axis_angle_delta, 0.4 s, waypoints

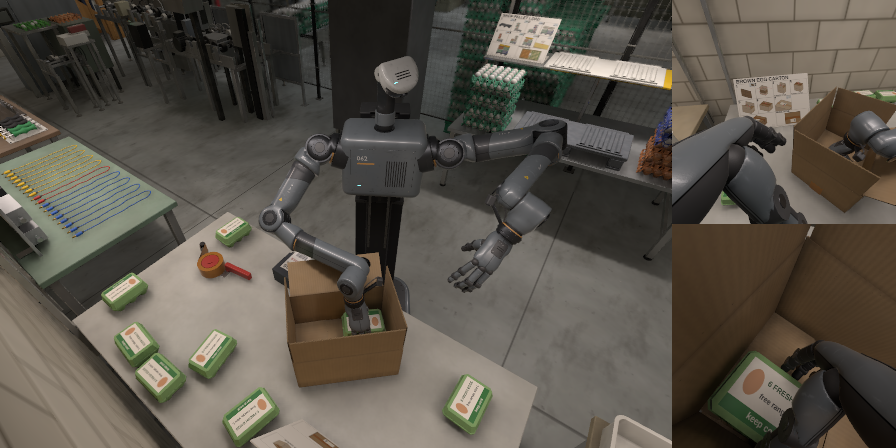R 485 -34 86, -45 -1 -89, 87 23 -44, 87, tips 17 -4 123, 28 99 124, 6 100 124, -17 98 121. L 478 228 408, -28 -47 -84, -94 32 14, 96, tips 17 13 122, 29 -105 124, 6 -107 125, -18 -107 121. Base. Camera 1135 -10 1154, -72 -11 -68, -12 99 -4

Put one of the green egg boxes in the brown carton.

right position: -0.3 -0.1 0.8; rotation: -0.20 0.90 0.39 0.2; gripper: 7.7; thumb: 0.0 0.2 0.2; index: -0.1 -0.8 0.0; middle: 0.0 -0.7 0.0; ring: 0.0 -0.2 0.0
left position: -0.1 0.0 0.0; thumb: 0.0 0.0 0.1; index: 0.1 -0.2 0.0; middle: 0.0 0.0 0.0; ring: 0.0 0.0 0.0
base: 0.0 0.0 0.0
